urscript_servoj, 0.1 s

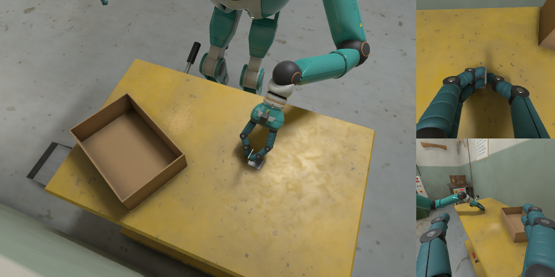R joints 15 48 39 138 113 -56 58, 400 -221 280, 51 86 -7, 86 -51 2, 126, tips 0 -75 146, 12 74 147, -12 74 147. L joints 49 46 -15 109 -154 69 -60, 640 245 30, 74 -10 -67, -15 -99 -1, 0, tips 0 9 146, 12 -8 148, -12 -8 148. Torso joints 353. Camera 1008 293 780, -43 -21 -88, -38 92 -4
servoj([0.2698, 0.8367, 0.6798, 2.4142, 1.9752, -0.9694, 1.0040]) # right
rq_move(0) # right
set_thumb([0.000, -0.075, 0.146]) # right
set_index([0.012, 0.074, 0.147]) # right
set_middle([-0.012, 0.074, 0.147]) # right
servoj([0.8574, 0.7949, -0.2539, 1.9046, -2.6935, 1.1961, -1.0443]) # left
rq_move(255) # left
set_thumb([0.000, 0.009, 0.146]) # left
set_index([0.012, -0.008, 0.148]) # left
set_middle([-0.012, -0.008, 0.148]) # left
set_torso([0.353])

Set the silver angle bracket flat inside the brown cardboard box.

set_thumb([0.000, 0.000, 0.141]) # left
set_index([0.012, -0.001, 0.144]) # left
set_middle([-0.012, -0.001, 0.144]) # left
